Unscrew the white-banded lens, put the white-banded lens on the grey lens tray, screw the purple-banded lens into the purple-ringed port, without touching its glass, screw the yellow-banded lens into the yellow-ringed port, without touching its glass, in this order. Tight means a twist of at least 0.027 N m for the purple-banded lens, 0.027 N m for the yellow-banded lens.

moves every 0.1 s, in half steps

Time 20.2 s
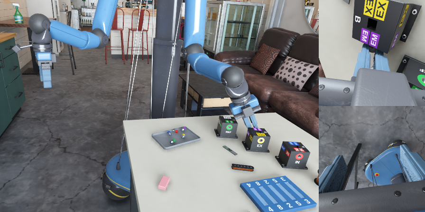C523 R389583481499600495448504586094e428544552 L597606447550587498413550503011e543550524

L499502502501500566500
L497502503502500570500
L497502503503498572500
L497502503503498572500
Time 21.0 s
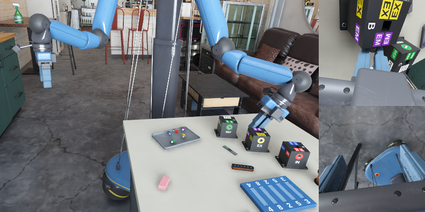C523 R389583481499600495449504586094e428544552 L596606448445584502416445503011e570540502

L499498502501500535500
L500498506500500516500
L500498506
L499498504500500500500
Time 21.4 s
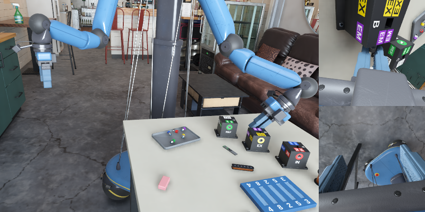C523 R389583481499600495449504586094e428544552 L596606449436577502423436503011e577536499

hold
hold
hold
L501498504499500498500
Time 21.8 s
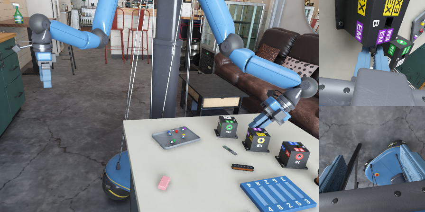C523 R389583481499600495449504586094e428544552 L596606449436577502423436503011e577536499

L502490508500500492500
L506476507496498478500
L509462502492498465500
L506454500491500459500
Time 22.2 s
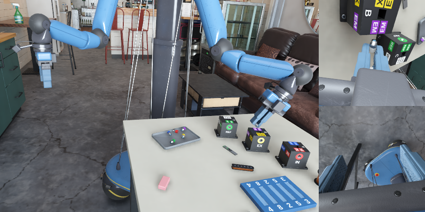C523 R389583481499600495449504586094e428544552 L598600450453588498412453504011e569541505

L501448498490500455500
L484450494486502458500
L461456492485506467500
L441468487479508470500
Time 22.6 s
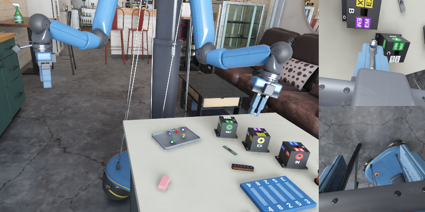C523 R389583481499600495449504586094e428544552 L592589449480597488402481510011e556548514

L424478481469510471500
L416484479463512471500
L409486479461514471500
L406488482470514475500
